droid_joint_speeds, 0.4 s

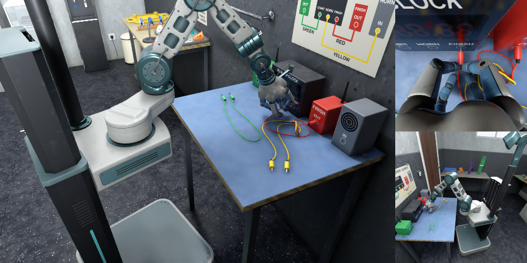R joints -24 58 28 118 -10 6 119, 627 -150 43, 48 -12 -87, -77 -53 -35, 23, tips 0 -16 157, 15 0 157, 0 26 158, -26 0 158. Torso joints 538. Base. Camera -185 -718 614, 47 66 -58, 80 -60 -4

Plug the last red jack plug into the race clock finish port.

[0.03, -0.08, 0.07, -0.14, 0.02, 0.06, 0.05, 0.85, 0.000, 0.000, 0.000, 0.003, 0.000, 0.001, 0.000, 0.000, 0.000, 0.000, 0.000, 0.000, 0.000, 0.000, 0.000, 0.000]
